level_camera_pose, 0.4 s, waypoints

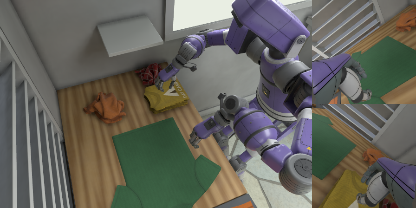R 52 907 832, 0 100 0, -93 0 -36, 31, tips 15 26 123, 21 70 125, 4 73 125, -12 75 122. L 183 860 500, 0 100 0, 93 0 36, 33, tips 16 -26 123, 21 -71 125, 4 -75 125, -12 -75 122. Base. Camera 1823, 0 78 62, 100 0 0
R513727458500600500407500464031t500500500i500500500m500500500r500500500 L546715375500600500593500536033t500500500i500500500m500500500r500500500 B500500500

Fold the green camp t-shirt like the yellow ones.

R518744422499600500407499464039t500493501i500504501m500501500 L561744360500600500593500536039t499506501i500497500m500502500
